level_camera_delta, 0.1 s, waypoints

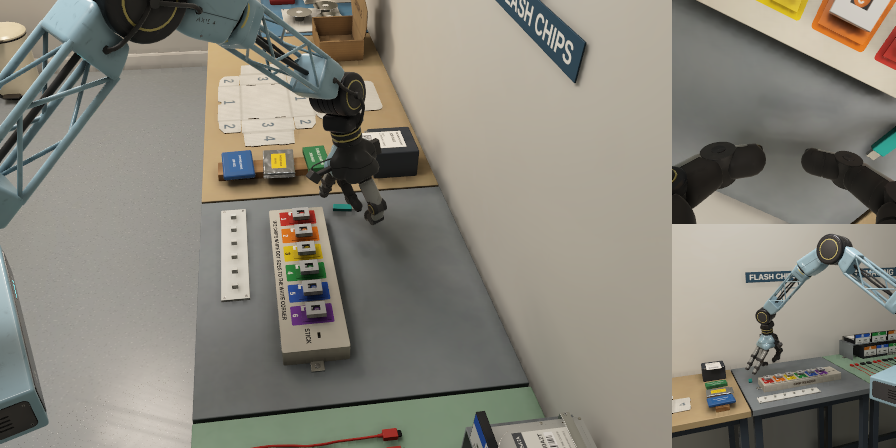R 68 823 1069, 22 97 -6, -47 16 87, 29, tips 0 -28 158, 30 124 158, 0 25 160, -30 124 158. Camera 899, 1 62 78, 100 -1 0

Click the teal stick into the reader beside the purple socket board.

R525524505497525493499t500500499i500500500m500500500r500500500
